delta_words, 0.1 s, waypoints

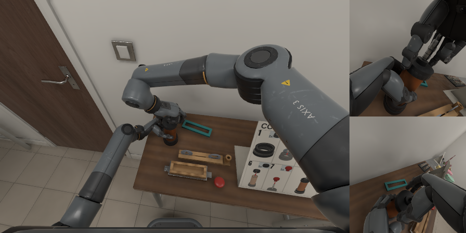R -21 540 392, 1 100 1, 98 -1 21, 69, tips 17 4 123, 27 89 125, 6 89 125, -13 40 66. L -12 616 391, 89 43 -15, -18 2 -98, 42, tips 17 -13 123, 26 -69 124, 6 -73 124, -14 -43 56. Base. Head 0 53. Camera 698, 0 79 61, 100 0 0

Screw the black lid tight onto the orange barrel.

R left 1 ccw 38 open 1t500499500i500500500m500500500r500500499 L away 1 tipaway 0 close 15t503461490i499518494m499519494r500500500 B500500500
